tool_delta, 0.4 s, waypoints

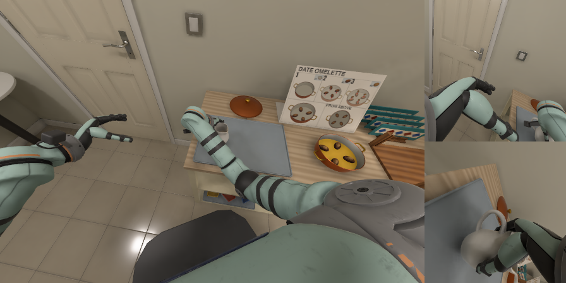R 57 518 417, 49 85 -17, 34 0 94, 62, tips 13 3 105, 20 79 106, 5 77 106. L -239 319 270, 79 45 42, 48 -3 -87, 81, tips 13 10 103, 18 -89 104, 3 -89 105. Base. Camera 605, 3 81 58, 100 -4 0

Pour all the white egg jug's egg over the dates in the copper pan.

R516498517500501500485t499528497i500494501m501479496 L500501500500500500500 B500500500
